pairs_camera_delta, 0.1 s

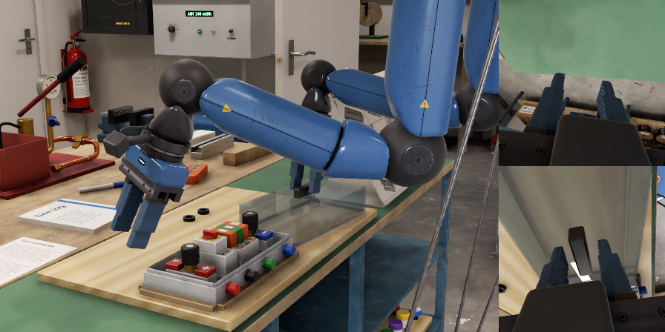R 115 41 1460, -13 99 7, 77 14 -62, 36. L -170 93 1007, -38 90 23, 59 43 -69, 39. Base. Camera 498, -1 -97 -25

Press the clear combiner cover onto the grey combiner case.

R: position x=+0 y=+3 z=+0 rotation rx=+0.0 ry=+0.0 rz=+0.1 | L: position x=+0 y=+0 z=+0 | base forward=+0 left=+0 turn_left=+0.0
